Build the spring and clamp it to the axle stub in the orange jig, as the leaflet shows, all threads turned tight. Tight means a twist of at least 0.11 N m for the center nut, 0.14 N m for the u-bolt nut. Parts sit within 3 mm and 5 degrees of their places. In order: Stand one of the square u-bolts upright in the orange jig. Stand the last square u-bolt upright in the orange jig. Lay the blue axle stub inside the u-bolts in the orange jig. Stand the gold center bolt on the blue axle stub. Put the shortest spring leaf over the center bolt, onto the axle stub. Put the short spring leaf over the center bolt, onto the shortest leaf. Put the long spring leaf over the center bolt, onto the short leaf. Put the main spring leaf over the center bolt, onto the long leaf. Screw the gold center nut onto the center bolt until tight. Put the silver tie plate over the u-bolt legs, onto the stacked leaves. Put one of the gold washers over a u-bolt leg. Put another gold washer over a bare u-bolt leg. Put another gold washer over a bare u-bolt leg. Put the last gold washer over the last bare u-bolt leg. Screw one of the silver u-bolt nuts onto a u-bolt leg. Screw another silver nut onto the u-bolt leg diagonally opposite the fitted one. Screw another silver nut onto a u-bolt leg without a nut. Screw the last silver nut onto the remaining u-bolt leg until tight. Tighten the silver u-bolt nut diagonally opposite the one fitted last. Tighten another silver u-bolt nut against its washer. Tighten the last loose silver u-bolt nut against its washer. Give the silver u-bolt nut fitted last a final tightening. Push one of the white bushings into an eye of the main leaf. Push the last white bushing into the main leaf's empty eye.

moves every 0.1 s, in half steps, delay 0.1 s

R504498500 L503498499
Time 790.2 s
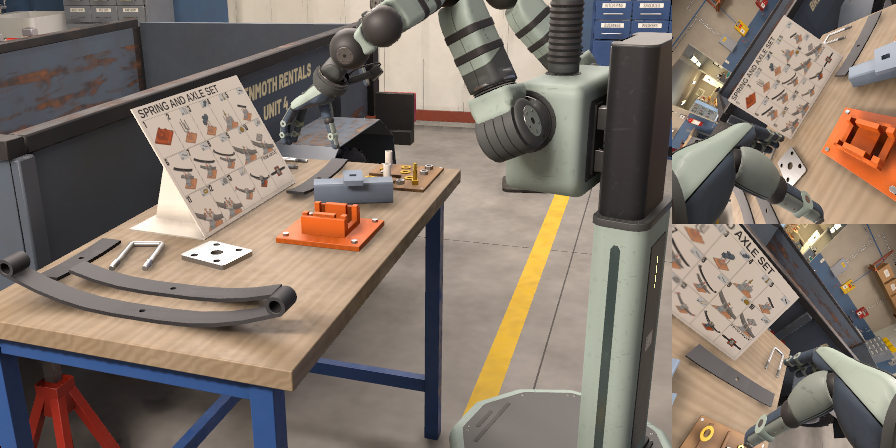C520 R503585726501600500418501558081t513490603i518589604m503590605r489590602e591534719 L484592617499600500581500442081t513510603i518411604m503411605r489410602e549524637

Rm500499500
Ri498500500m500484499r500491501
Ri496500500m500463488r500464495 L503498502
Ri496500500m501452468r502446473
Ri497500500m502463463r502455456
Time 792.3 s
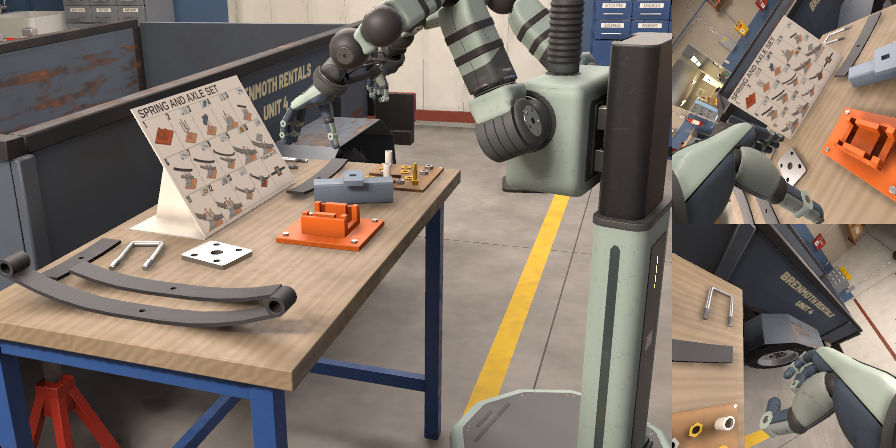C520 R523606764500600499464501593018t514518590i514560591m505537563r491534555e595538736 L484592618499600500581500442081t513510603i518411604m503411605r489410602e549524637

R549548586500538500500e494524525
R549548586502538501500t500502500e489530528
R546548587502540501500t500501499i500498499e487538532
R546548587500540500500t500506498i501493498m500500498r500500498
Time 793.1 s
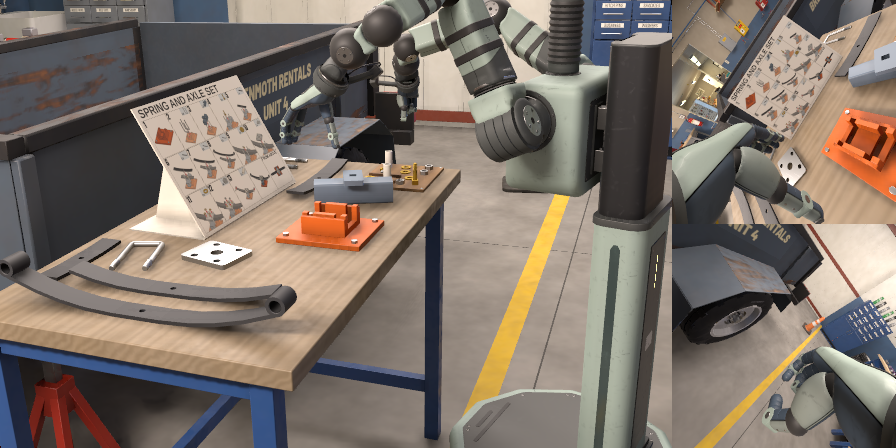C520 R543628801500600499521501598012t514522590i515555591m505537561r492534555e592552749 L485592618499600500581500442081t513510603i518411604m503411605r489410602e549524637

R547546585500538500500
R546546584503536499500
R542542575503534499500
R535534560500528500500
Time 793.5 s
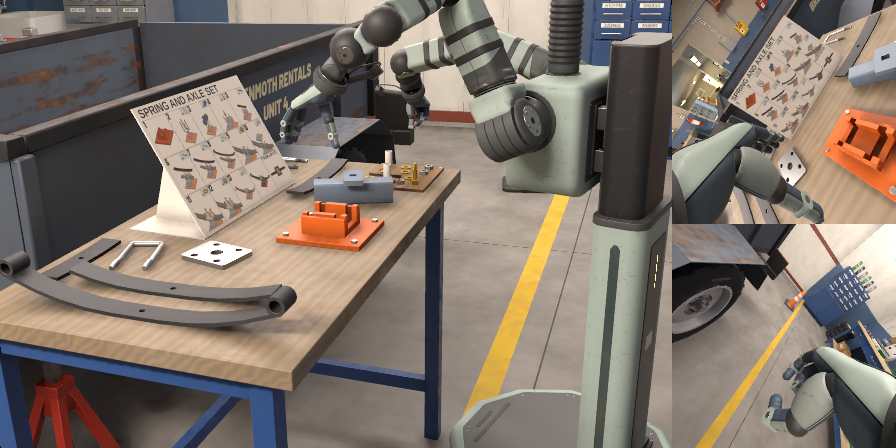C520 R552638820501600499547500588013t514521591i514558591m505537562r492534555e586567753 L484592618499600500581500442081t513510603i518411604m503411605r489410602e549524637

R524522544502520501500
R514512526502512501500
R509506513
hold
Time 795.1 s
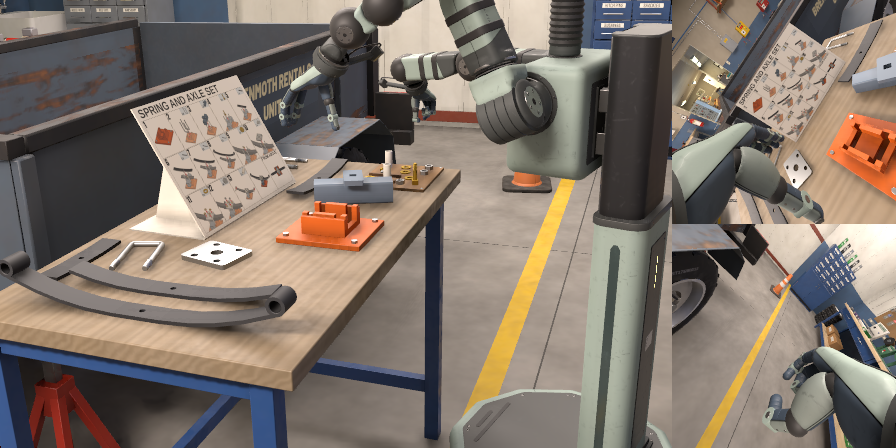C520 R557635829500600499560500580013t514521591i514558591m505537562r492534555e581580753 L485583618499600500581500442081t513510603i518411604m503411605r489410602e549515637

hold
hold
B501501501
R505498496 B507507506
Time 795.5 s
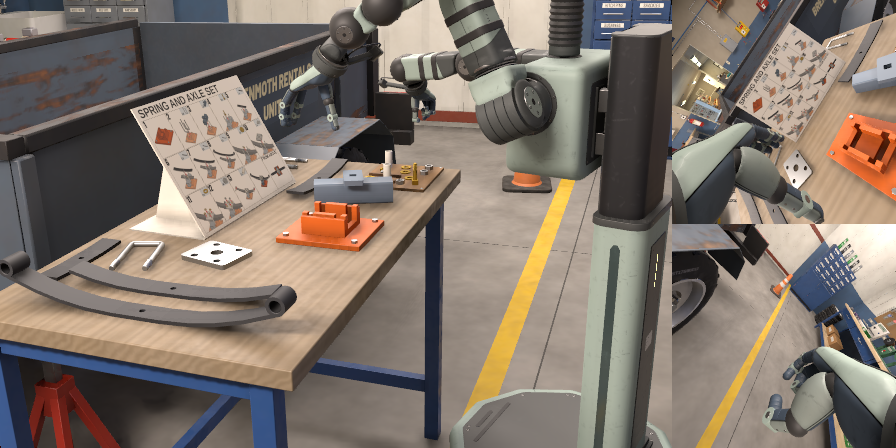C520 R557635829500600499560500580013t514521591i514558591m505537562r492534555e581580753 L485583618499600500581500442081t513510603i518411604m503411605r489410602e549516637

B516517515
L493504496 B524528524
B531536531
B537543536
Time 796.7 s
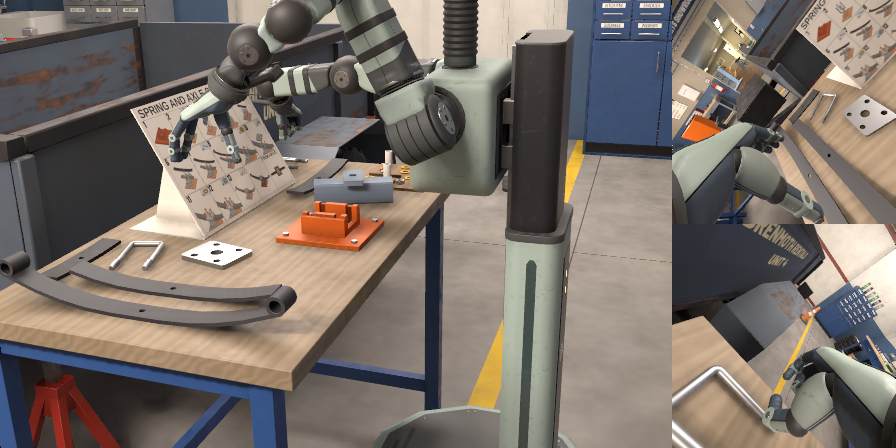C520 R459634787501600500538500593013t514521591i514558591m505537562r492534555e505580722 L443584564500600500594500465081t513510603i518411604m503411605r489410602e502515602

hold
hold
hold
hold
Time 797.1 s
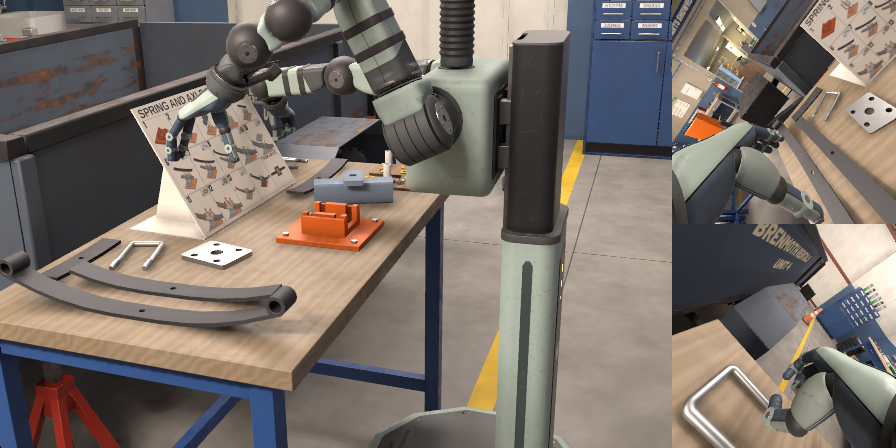C520 R458634787500600499537501593013t514521591i514558591m505537562r492534555e501580720 L444583564499600500594501465081t513510603i518411604m503411605r489410602e500515600

hold
hold
hold
hold
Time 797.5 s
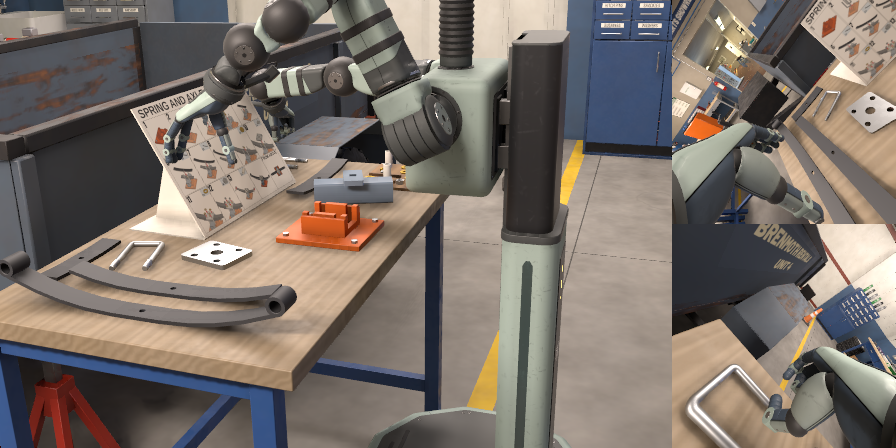C520 R457635786501600499537500593013t514521591i514558591m505537562r492534555e501580720 L442584563500600500594500465081t513510603i518411604m503411605r489410602e500516599

R505512503
R501524506
R502526504
R503518502
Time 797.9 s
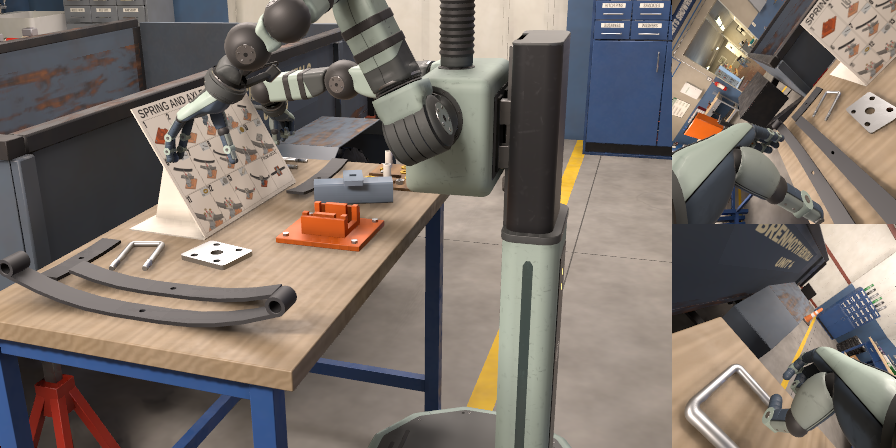C520 R457638787501600500537500593013t514521591i514558591m505537562r492534555e501582720 L443583563499600500594500465081t513510603i518411604m503411605r489410602e500516599

R504510500499502502500
hold
hold
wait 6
R508498495
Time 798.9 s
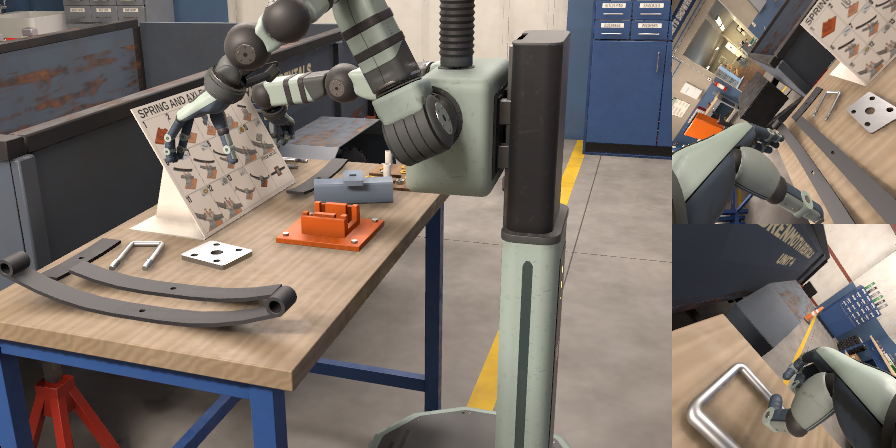C520 R457640787500600499538501593013t514521591i514558591m505537562r492534555e501584720 L443583563499600500594500465081t513510603i518411604m503411605r489410602e500516599

R509496497
hold
hold
hold
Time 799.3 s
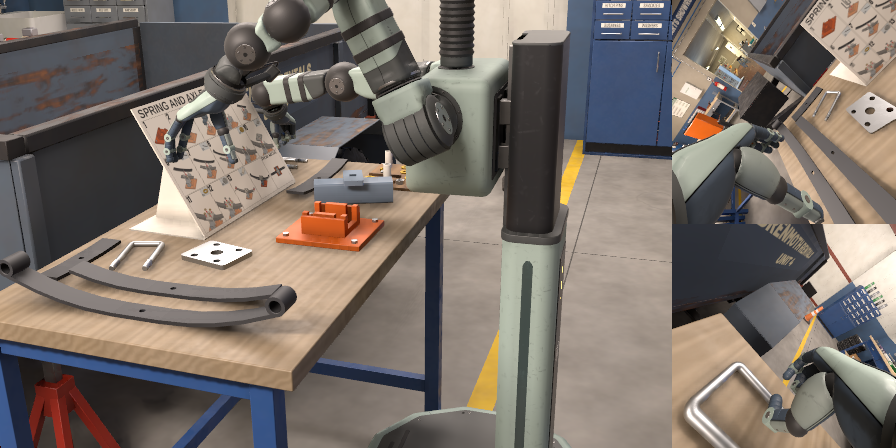C520 R458640787500600499538501593013t514521591i514558591m505537562r492534555e501583720 L443583563499600500594500465081t513510603i518411604m503411605r489410602e500516599

R508496498
R512494500
R512498500
R507506500
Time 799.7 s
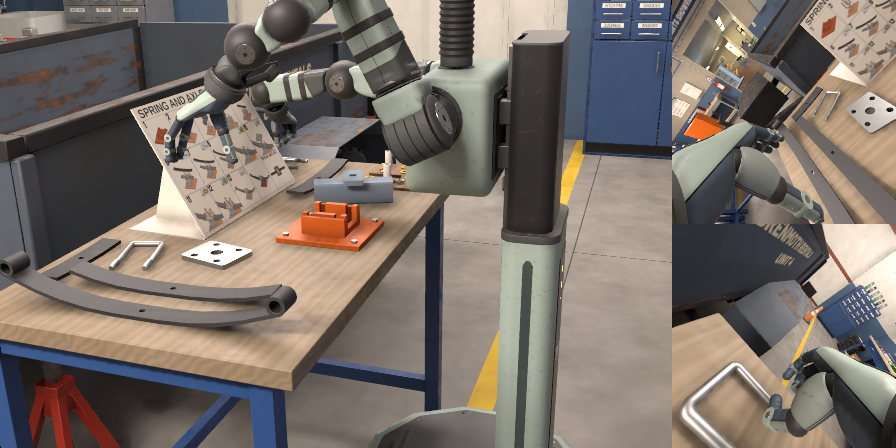C520 R458639787500600499538501593013t514521591i514558591m505537562r492534555e501582721 L443583563499600500594500465081t513510603i518411604m503411605r489410602e500516599

R504506498
R504502498
hold
hold
hold
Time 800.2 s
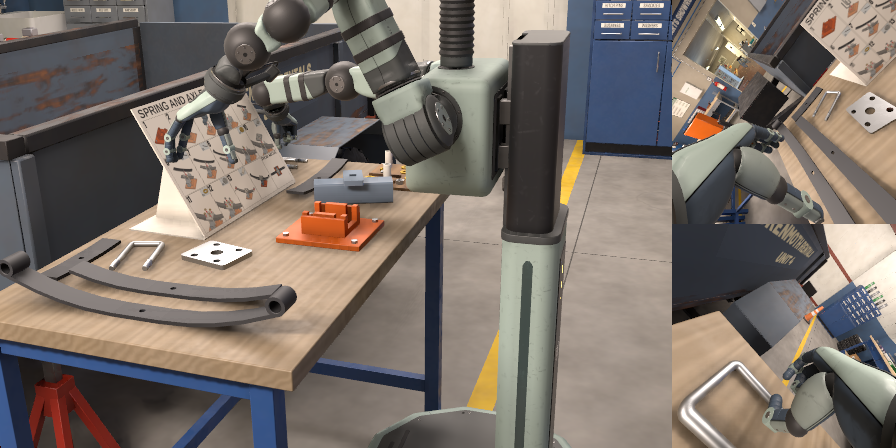C520 R459640787500600499538501593013t514521591i514558591m505537562r492534555e501583721 L443583563499600500594500465081t513510603i518411604m503411605r489410602e500516599

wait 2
R504514498503498499500
R504528498
R504538498500500500500
R501538498 L500500500
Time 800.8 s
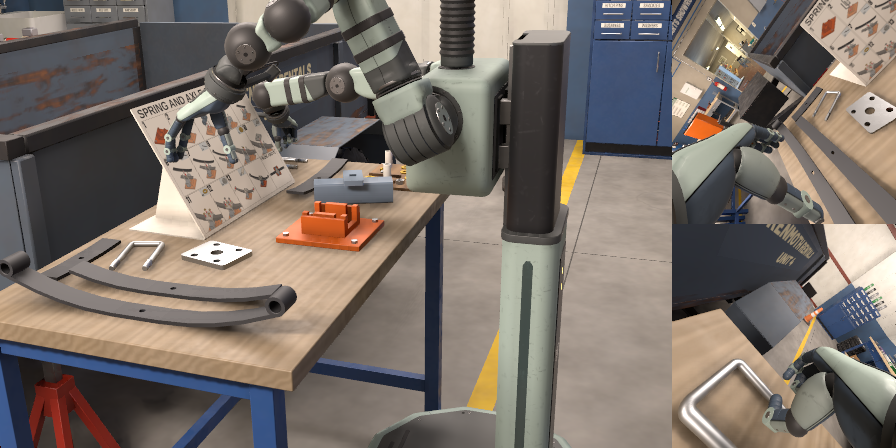C520 R459643787500600500537500593013t514521591i514558591m505537562r492534555e501584721 L443583563499600500594501465081t513510603i518411604m503411605r489410602e500516599

R502530497
R502520497
hold
R504502498
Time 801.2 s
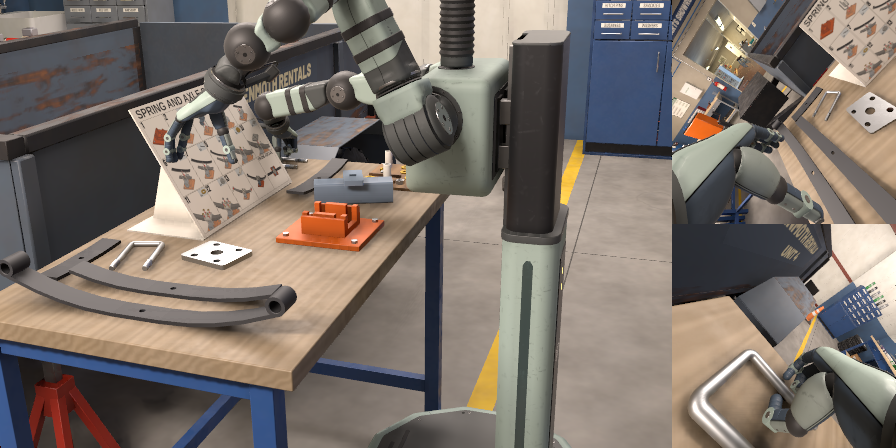C520 R458650787500600500538500593013t514521591i514558591m505537562r492534555e502589721 L442583563499600500594500465081t513510603i518411604m503411605r489410602e500516599

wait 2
Rt501502500i500499500
Rt501505500i501495500
hold
Ri500495500
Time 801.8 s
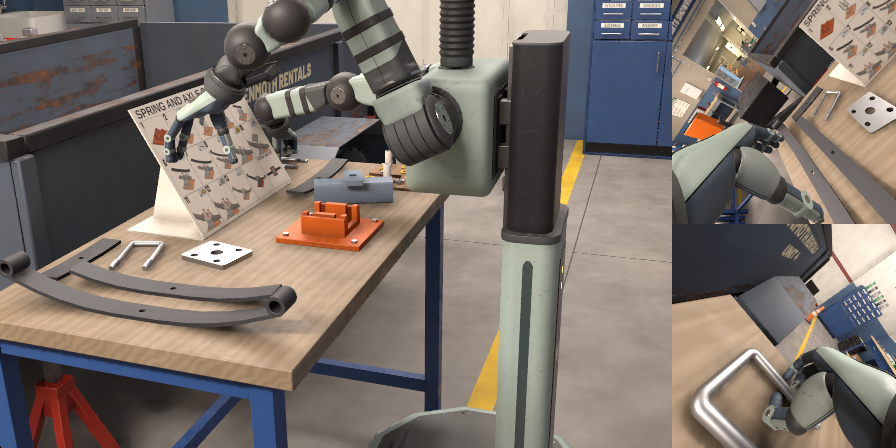C520 R458650787500600500537500593011t514523590i514557591m505537562r492534555e502589721 L443583563499600500594500465081t513510603i518411604m503411605r489410602e500516599

Ri500495500
Rt500501500i500495500
Rt500501500i500497500
Rt500502500i500501500
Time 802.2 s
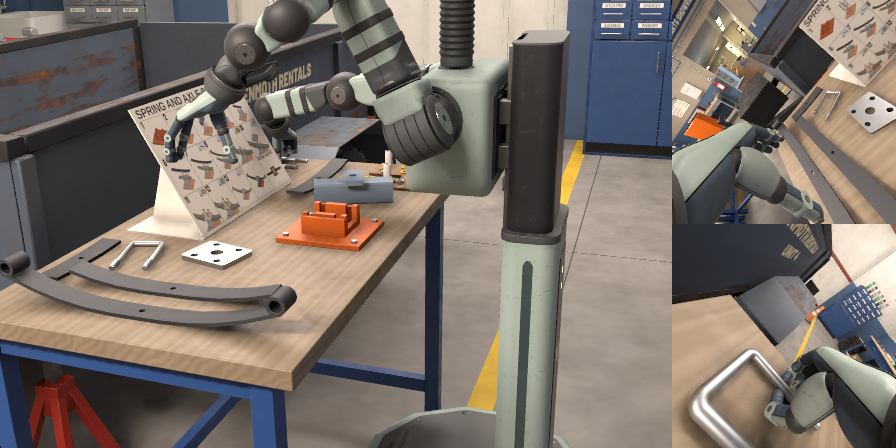C520 R458650787500600500537500593004t515527591i515551592m505537562r492534555e502589721 L443583563499600500594500465081t513510603i518411604m503411605r489410602e500516599

Rt500503500
Rt500504500
R506498499t500502499i500497499
Rt501509495i502489495m500500498r500500498
Rt502515490i504483490m500500497
Rt503517489i504483489r500500497
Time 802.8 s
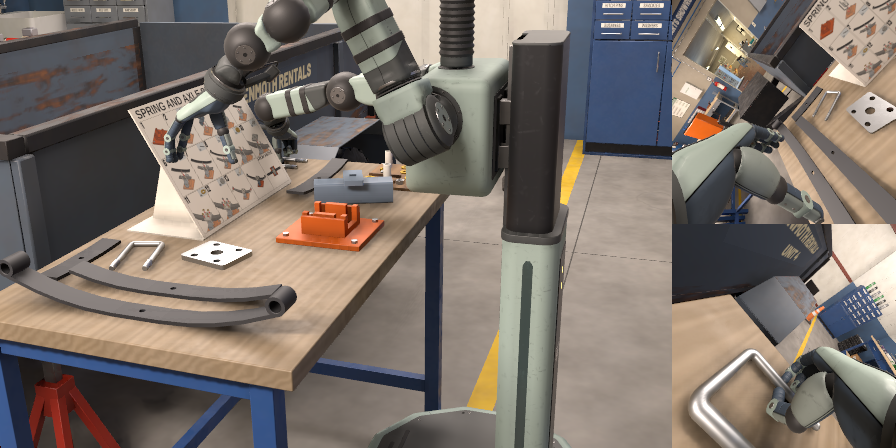C520 R458650787500600500537500593001t515530590i515550591m505537562r492534555e502589721 L443583563499600500594500465081t513510603i518411604m503411605r489410602e500516599

Rt503518489i504483489m500500497
R504494498t502517490m500500497r500500498
R504490498r500500498
R504486498t502517489m500500497r500500498
R504482498
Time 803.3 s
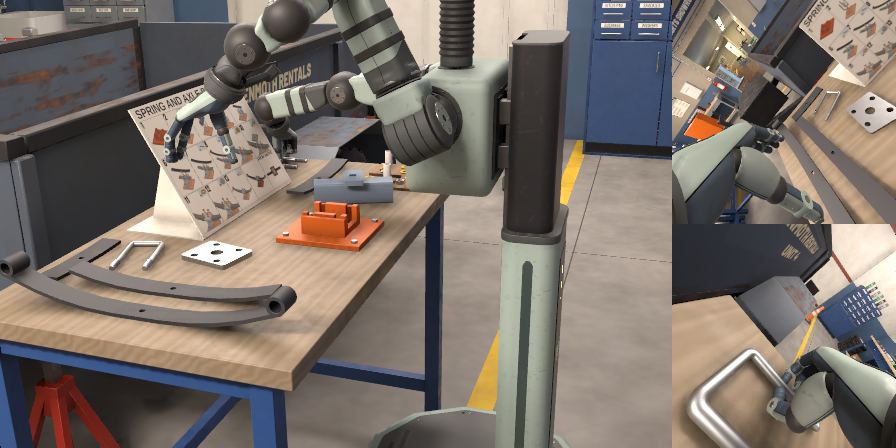C520 R458650787501600500537500593000t515531590i515549591m505537557r492534552e502589721 L443583563499600500594500465081t513510603i518411604m503411605r489410602e500516599

R506478499m500500498r500500498e500498500
R506472499m500500498r500501498
R504472498
R505472496
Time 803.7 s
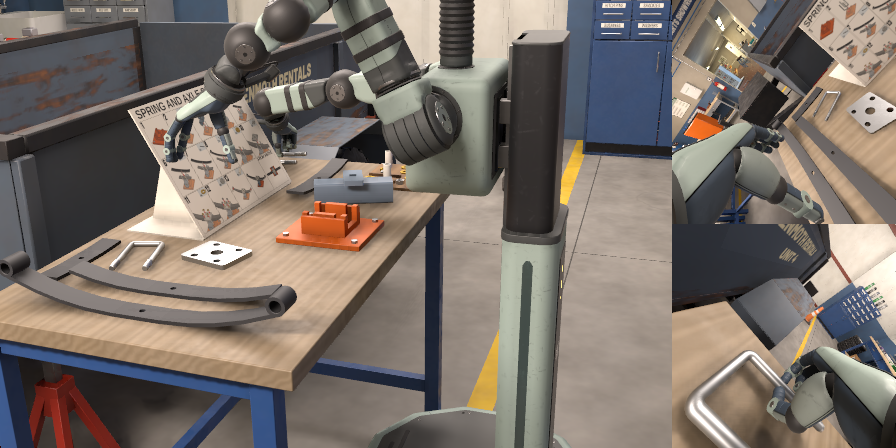C520 R458646788501600500537500593000t515531590i515548591m505537555r492534549e501587721 L443583563499600500594500465081t513510603i518411604m503411605r489410602e500515599

R507480497m500501499r500501498
R506488499
hold
R504494498
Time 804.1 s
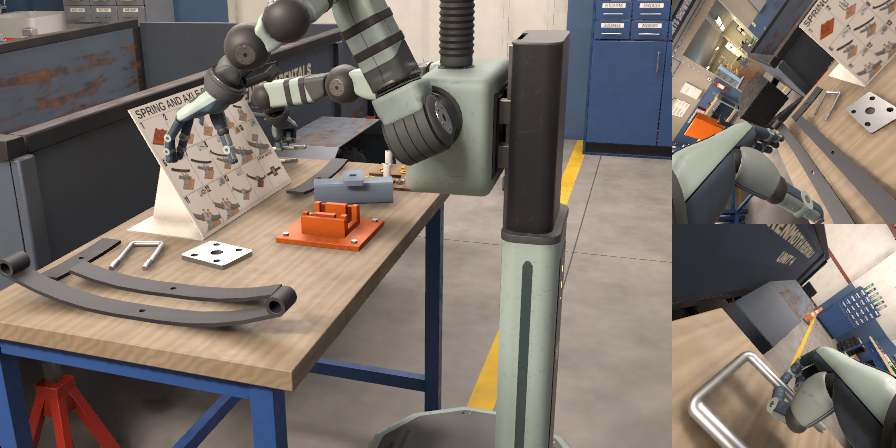C520 R458643787501600500537500593000t515531590i515548591m505537553r492535548e501585721 L443583563499600500594500465081t513510603i518411604m503411605r489410602e500515599

hold
hold
R507488500500494500500e500482504
R511480502500488500500e506456516
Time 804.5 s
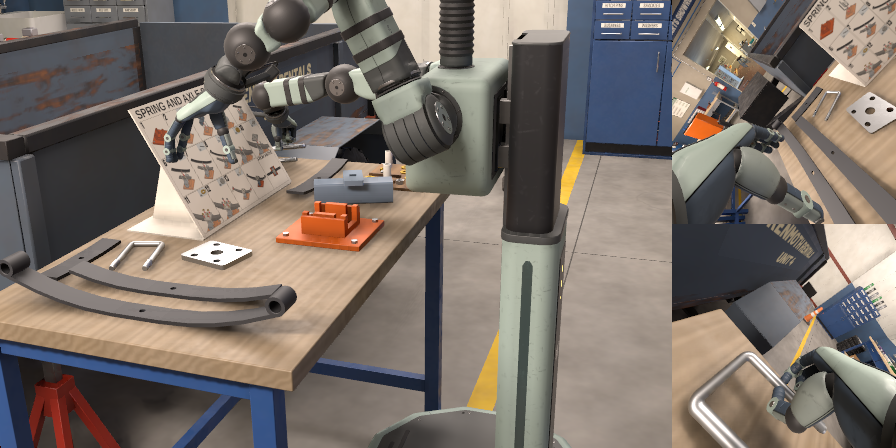C520 R458642788501600500537500593000t515531590i515548591m505538553r492536547e501584721 L443583563499600500594500465081t513510603i518411604m503411605r489410602e500515599

R515472503498478499500e521422530
R517470499498468496500
R517464499499458497500
R518466497499450497500
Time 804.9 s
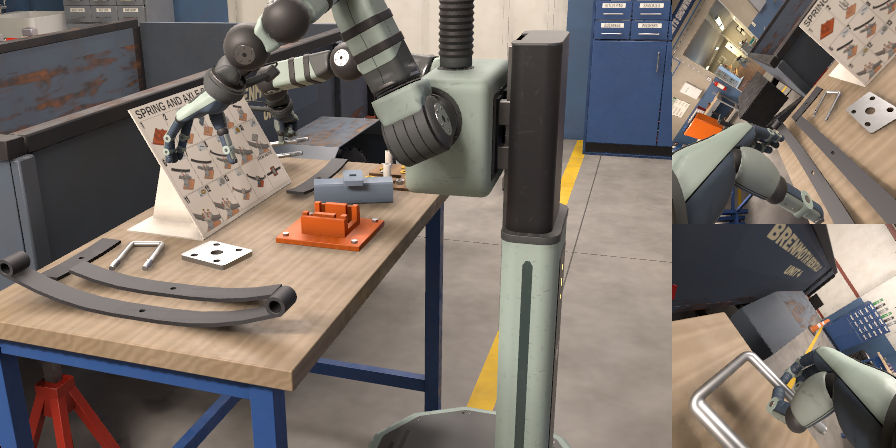C520 R460638788502600499526500597000t516531590i515548591m505538553r492536547e506569727 L442583563500600500594500465081t513510603i518411604m503411605r489410602e500516599

R518466497499448497500
R518468497498448496500
R518470497500448496500
R518470497500446496500
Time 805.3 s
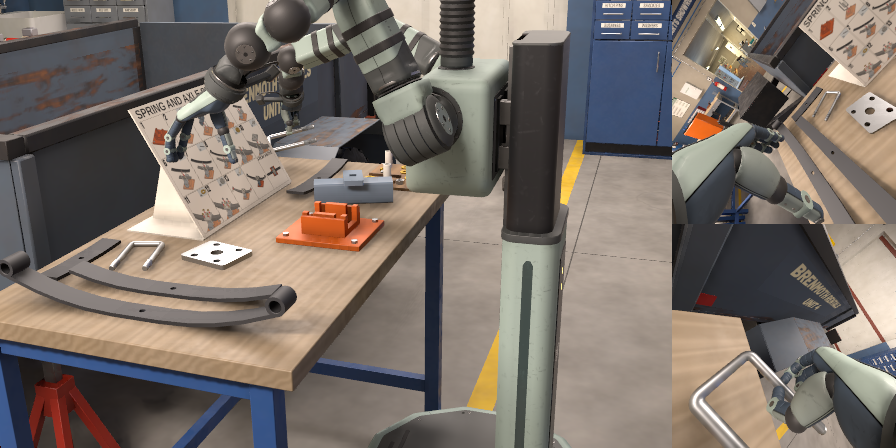C520 R463631788504600500489500599000t516531590i515548591m505538553r492536547e520552736 L443583563499600500594500465081t513510603i518411604m503411605r489410602e500516599

R516470498500448496500
R517470499500450496500
R516472498501454498500
R514476497501460498500
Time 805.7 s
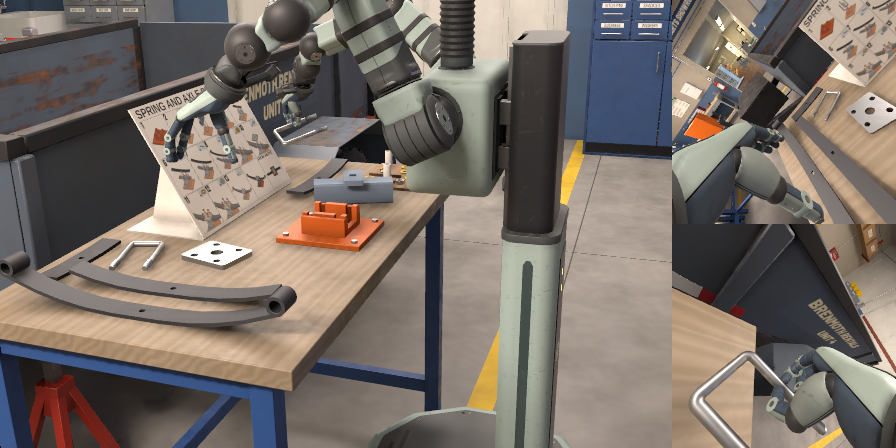C520 R466626788507600503452501588000t516531590i515548591m505538553r492536547e533544741 L443583563499600500594500465081t513510603i518411604m503411605r489410602e500516599

R511480498501470498500
R508484498501476498500
R507486497499482497500
R506488499499484497500
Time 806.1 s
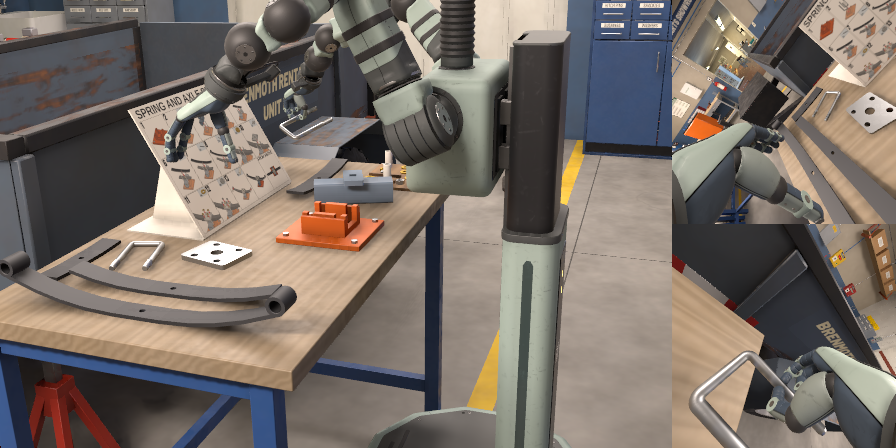C520 R468621788507600506429501570000t516531590i515548591m505538553r492536547e542542744 L443583563499600500594500465081t513510603i518411604m503411605r489410602e500516599

R506488499500486500500
R508490498500488500500
R507488497501486498500
R504488498501486498500
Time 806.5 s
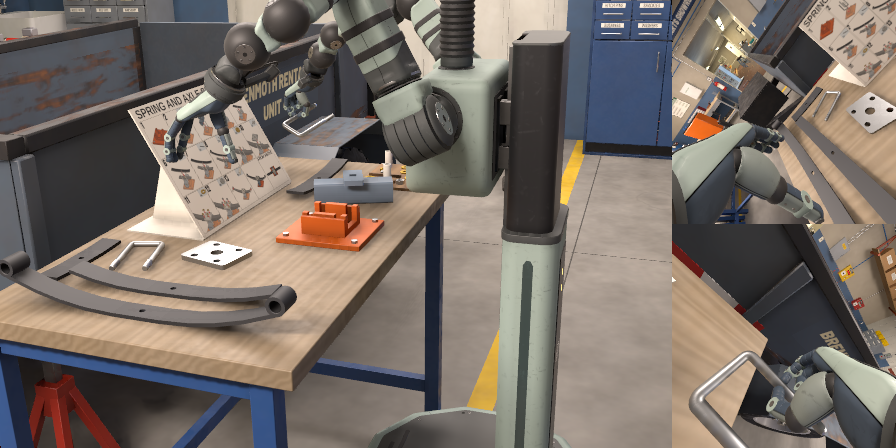C520 R469620788507600507422501562000t516531590i515548591m505538553r492536547e545541745 L443583564499600500594500465081t513510603i518411604m503411605r489410602e500516599

R504490498501488498500
R506492499500490500500
hold
R504494498500498500500
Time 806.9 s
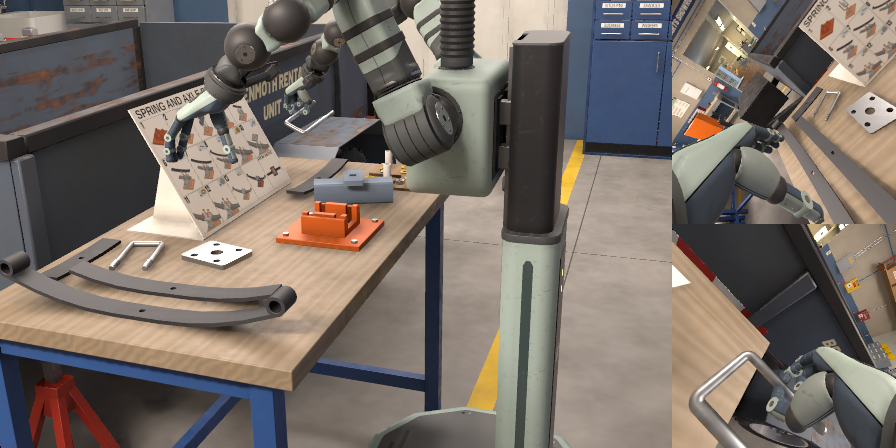C520 R470618788507599508416501555000t516531590i515548591m505538553r492536547e547541745 L443583563499600500594500465081t513510603i518411604m503411605r489410602e500516599

hold
hold
hold
hold
R499496497
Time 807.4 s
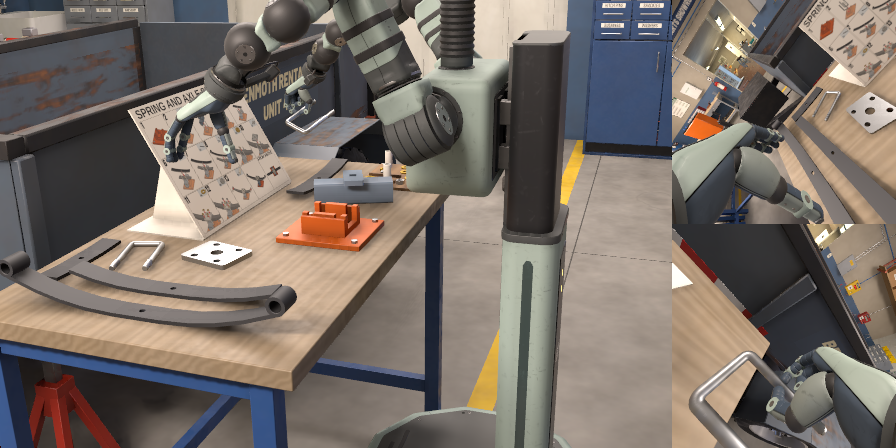C520 R470618788507599508416501554000t516531590i515548591m505538553r492536547e547541746 L443583564499600500594500465081t513510603i518411604m503411605r489410602e500516599

hold
hold
hold
B499501501
B497506502
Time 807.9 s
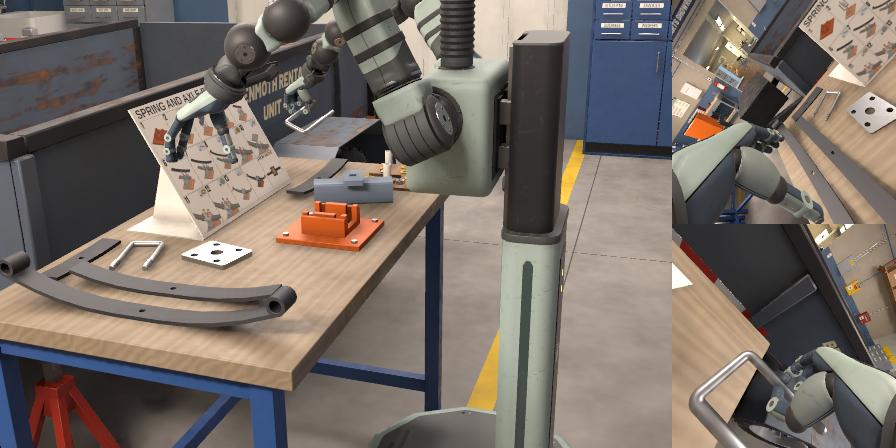C520 R469618788507599508416501554000t516531590i515548591m505538553r492536547e547541745 L443583563499600500594500465081t513510603i518411604m503411605r489410602e500516599

B493513503
B489520505
B486526507
B483532509
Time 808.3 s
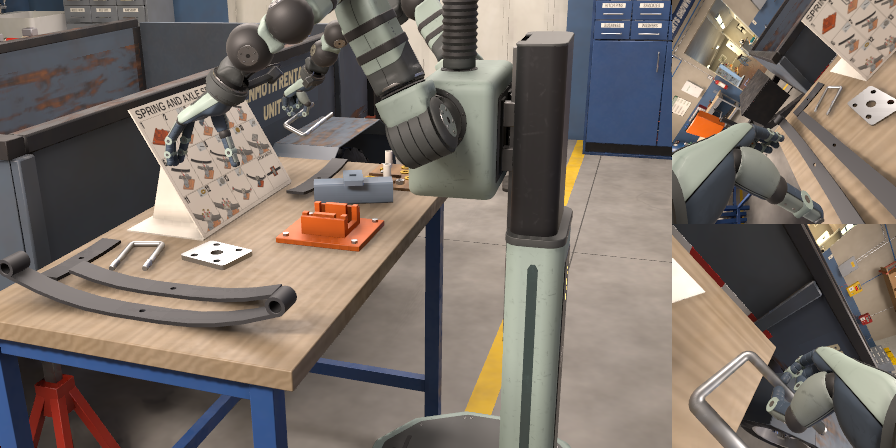C520 R469618780507599508415502553000t516531590i515548591m505538553r492536547e547540740 L445583556499600499594500467081t513510603i518411604m503411605r489410602e501516593

R500496496 B480538511
B476543512
B474548513
B471552515
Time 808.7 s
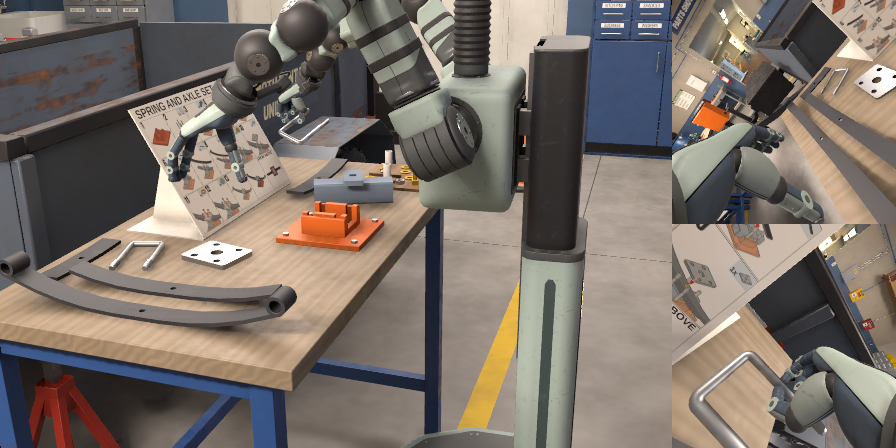C520 R467618758507599508413502550000t516531590i515548591m505538553r492536547e546541722 L450583533500600499595500470081t513510603i518411604m503411605r489410602e505516574

B470556516
B468559517
B467561517
B465563518
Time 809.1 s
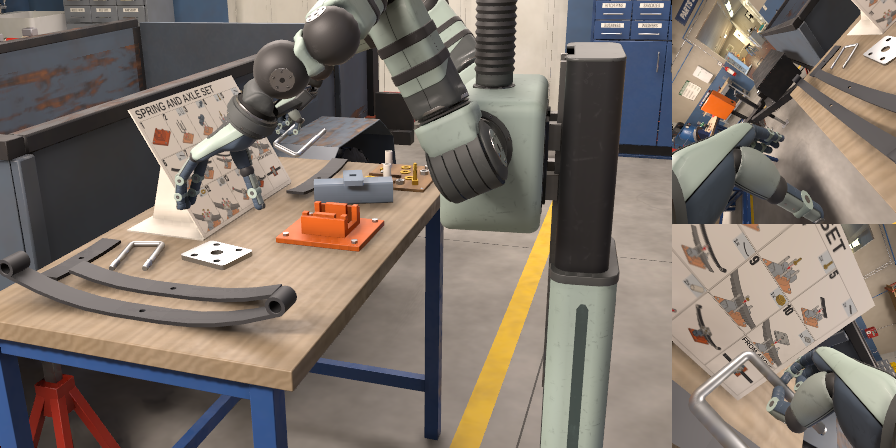C520 R465618725506599509411501546000t516531590i515548591m505538553r492536547e546541694 L459583500499600500597500474081t513510603i518411604m503411605r489410602e512516544

B465564518
B465564518
B465563518
B465562517
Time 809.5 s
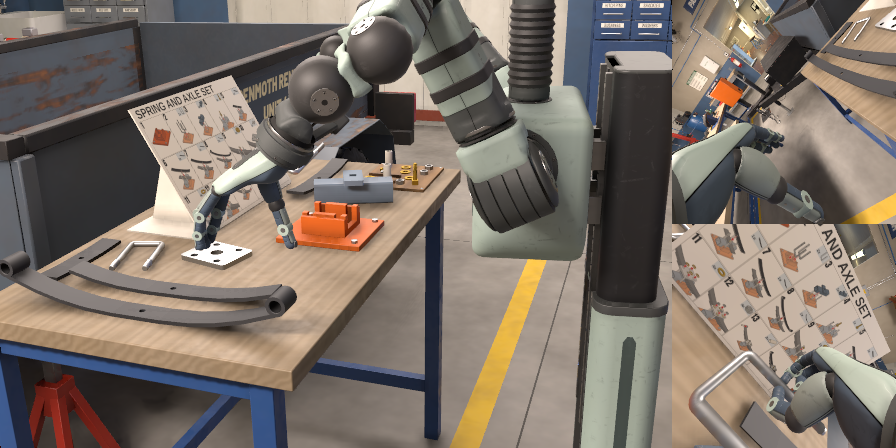C520 R465618689506599509409501541000t516531590i515548591m505538553r492536547e548541663 L472583463499600500598500479081t513510603i518411604m503411605r489410602e522516511

B467561517
B469558516
B470554515
B472550514
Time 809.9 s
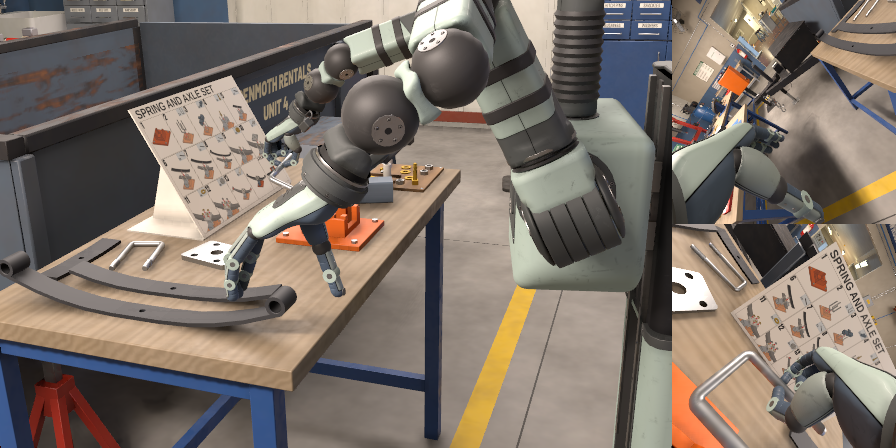C520 R467618655505599509407501537000t516531590i515548591m505538553r492536547e551541632 L485583430499600500599500484081t513510603i518411604m503411605r489410602e533516480

B475546513
B478542512
B481536510
B484530508
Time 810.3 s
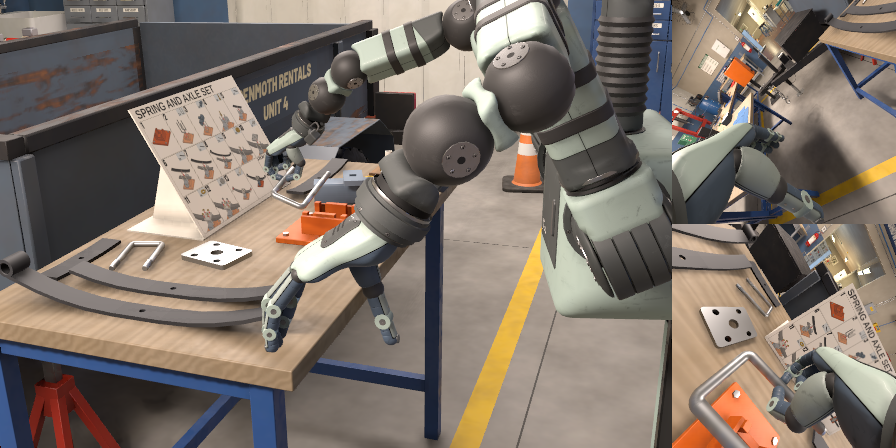C520 R470618632505599510406501533000t516531590i515548591m505538553r492536547e555541609 L495583408499600500599501488081t513510603i518411604m503411605r489410602e542516456

B487523507
B491517505
B494510503
hold
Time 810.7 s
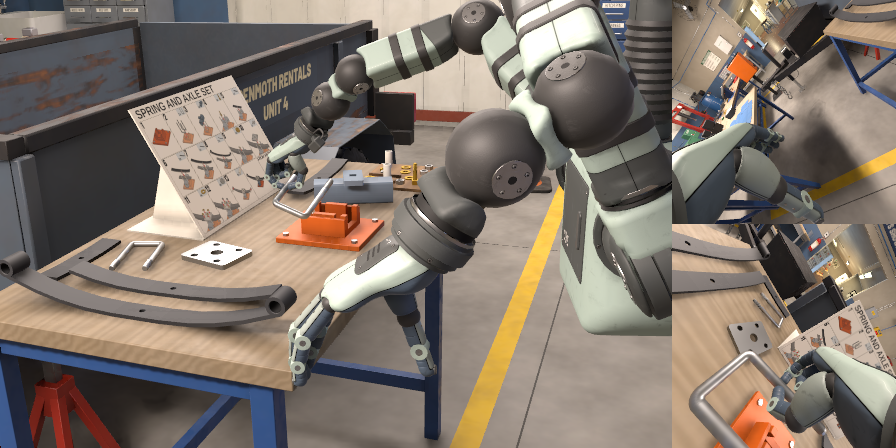C520 R472617617505599510405501531000t516531590i515548591m505538553r492536547e557541597 L502583394499600500599501490081t513510603i518411604m503411605r489410602e548516444

hold
R502500501
R499508490
R499516476
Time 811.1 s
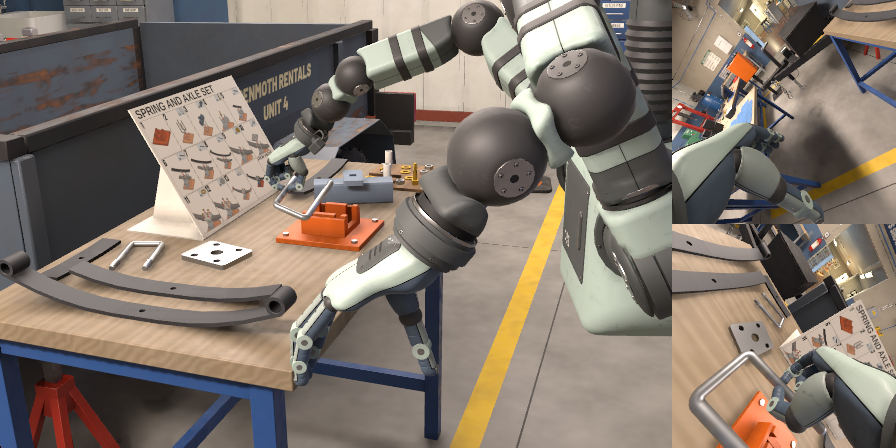C520 R472618617505599509405501531000t516531590i515548591m505538553r492536547e557541596 L502583394500600499599500490081t513510603i518411604m503411605r489410602e548516443

R494530461
R491540454
R489550450
R489550450
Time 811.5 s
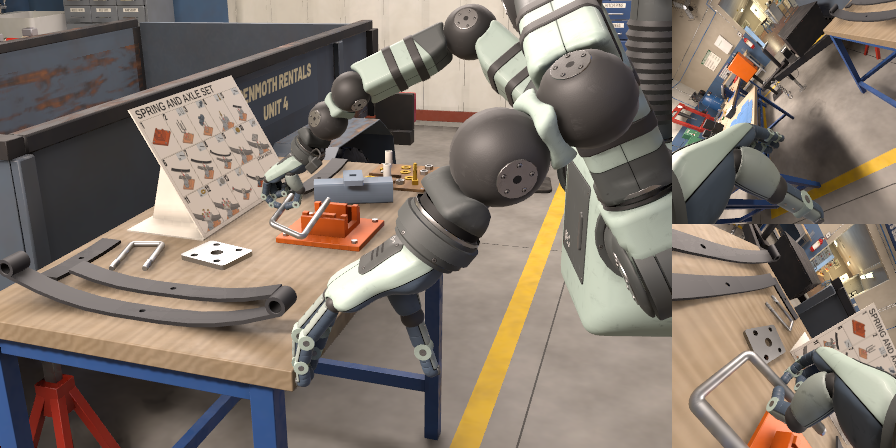C520 R470626609505599510405501531000t516531590i515548591m505538553r492536547e554542595 L502583394500600500599500490081t513510603i518411604m503411605r489410602e548516443

R493546460
R498538473
R504530493
R510520511
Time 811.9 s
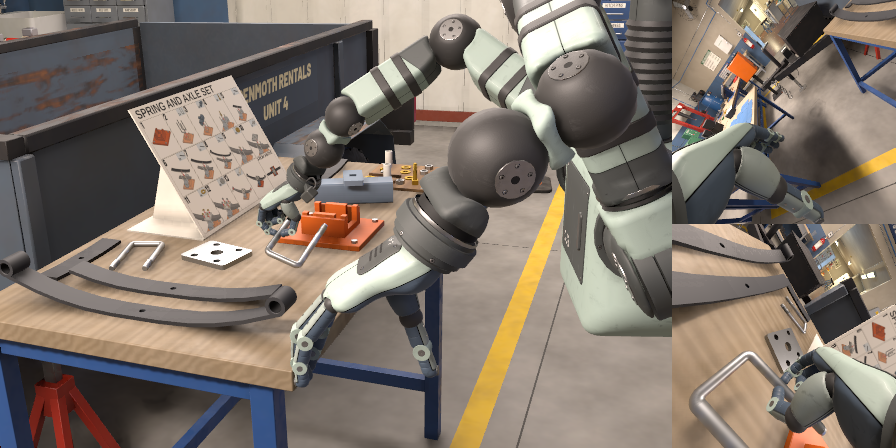C520 R468636602505599510405501531000t516531590i515548591m505538553r492536547e548546592 L502583394500600500599500490081t513510603i518411604m503411605r489410602e548516443

R512508522
R512500522
R512498526
R514504530
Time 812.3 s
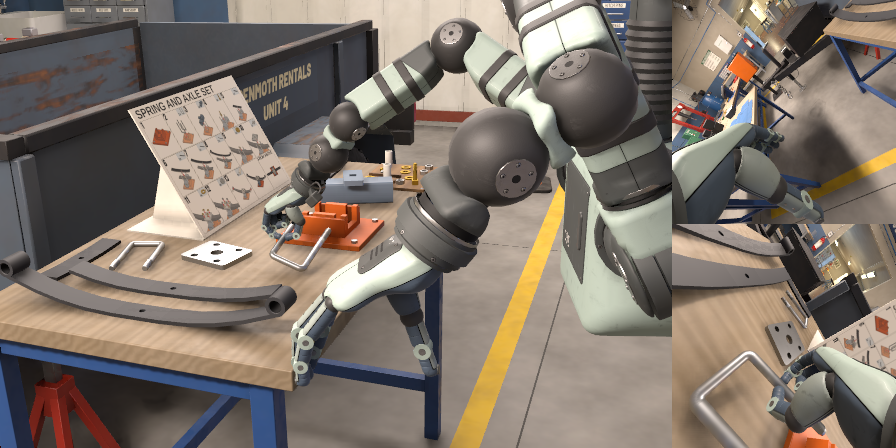C520 R470639607505599510405501531000t516531590i515548591m505538553r492536547e549548594 L502583394500600499599500490081t513510603i518411604m503411605r489410602e548516443

R514516533
R515528531
R510530521
R506528509t500517489i504483488r500501500
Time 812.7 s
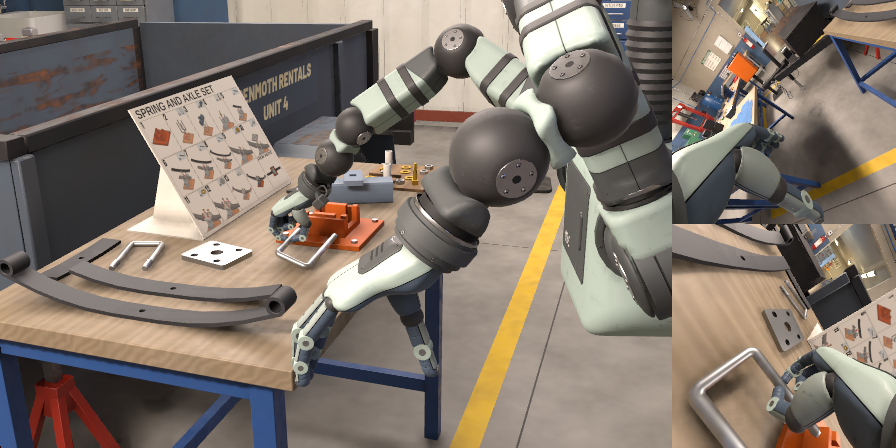C520 R473643613505599509405501531000t516531590i515549591m505538553r492536547e550550597 L502583394500600500599500490081t513510603i518411604m503411605r489410602e548516443

R505522503
R503518499
R503510499
R503504499
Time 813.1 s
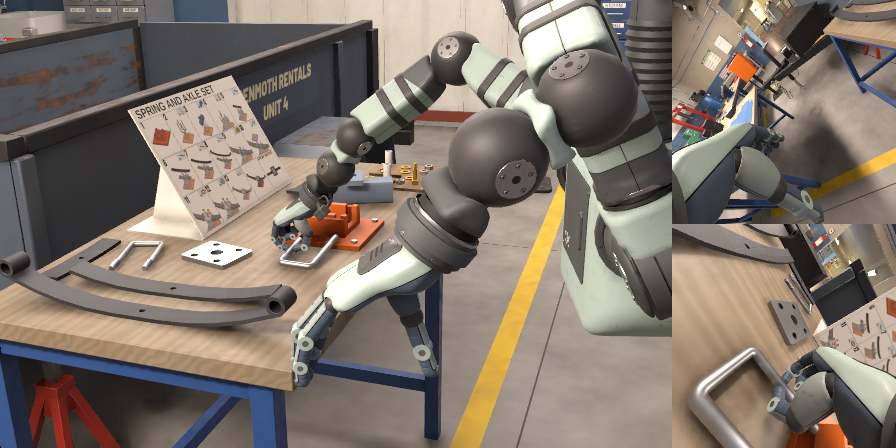C520 R473648614505599509405502531000t515531590i515549592m505538553r492536547e549554598 L502583394500600500599500490081t513510603i518411604m503411605r489410602e548516443

hold
hold
hold
hold
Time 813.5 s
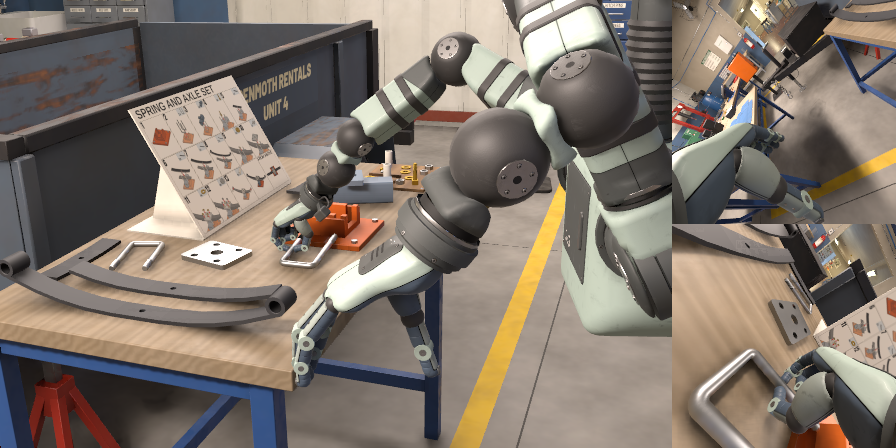C520 R473648614505599509405501531000t514531590i515549592m505538553r492536547e549554598 L502583394499600500599500490081t513510603i518411604m503411605r489410602e548516443

hold
Rt501508496i502490494
Rt501500500i500499500
Rt500499500i500501500
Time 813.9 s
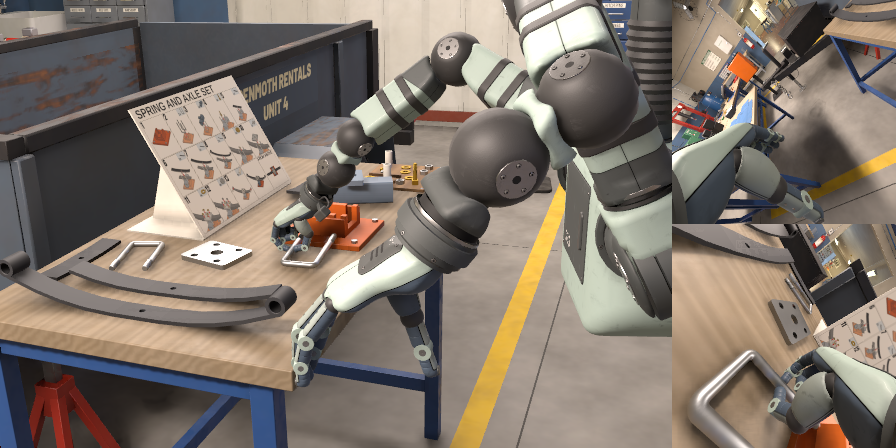C520 R473648614505599509405501531000t514531590i515549592m505538553r492536547e549554598 L502583394500600500599500490081t513510603i518411604m503411605r489410602e548516443

hold
Rt500499500i500501500
Rt500499500
Rt500495501i499505500
Rt500490501i499509499m500499504r500499504
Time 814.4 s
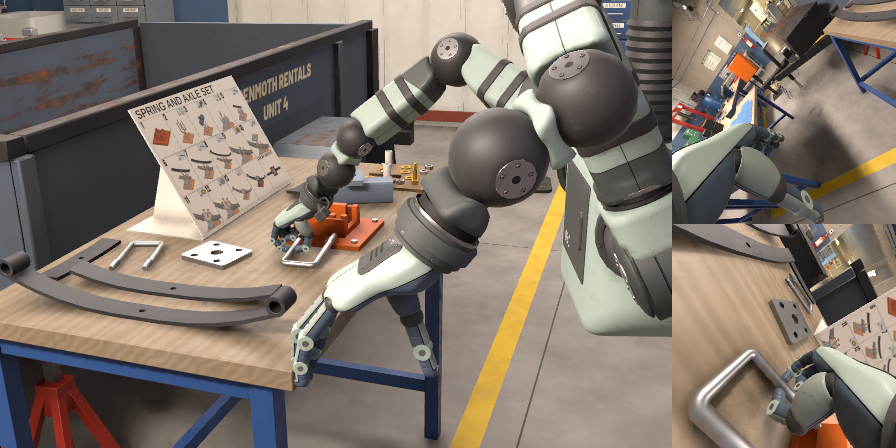C520 R473648614505599509405502531003t514529590i515551592m505538553r492536547e549554598 L502583394500600500599500490081t513510603i518411604m503411605r489410602e548516443

R501498498t500489500i499509499m500500505
Rt500494500m500500505r500499504
Ri500502500m500500505r500499504
Rm500499504r500499504
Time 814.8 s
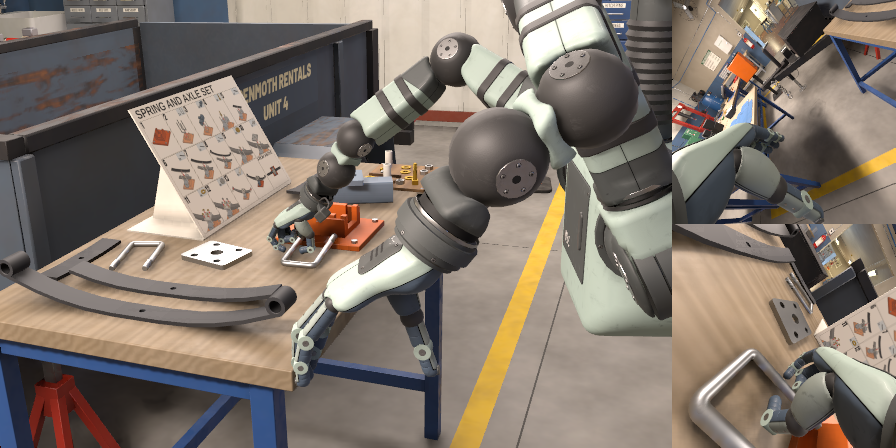C520 R473648614505599509405502531017t514519590i514560591m505537557r492535550e549554598 L502583394500600500599500490081t513510603i518411604m503411605r489410602e548516443

R501492498m500499504r500499504
R503480499i500499500
R503466499
R503454499
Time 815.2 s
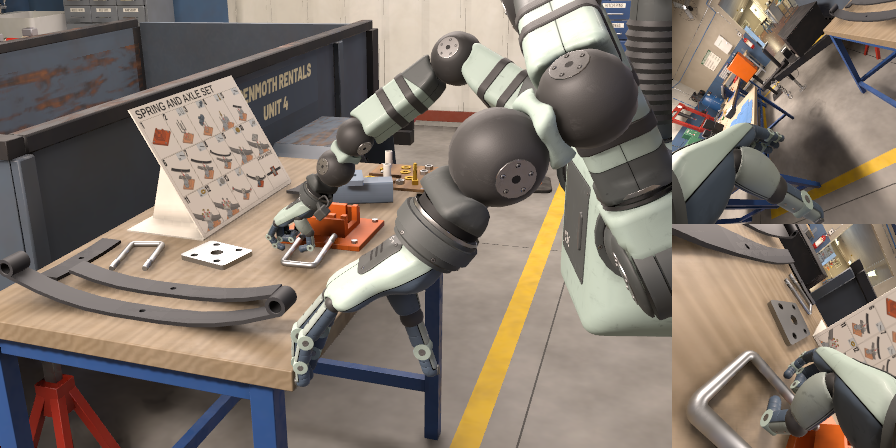C520 R473647614505599509405502531017t514519590i514560591m505536562r492534555e549553598 L502583394500600500599500490081t513510603i518411604m503411605r489410602e548516443

R501454498
R501462498e512486500
R501476498
R503490499
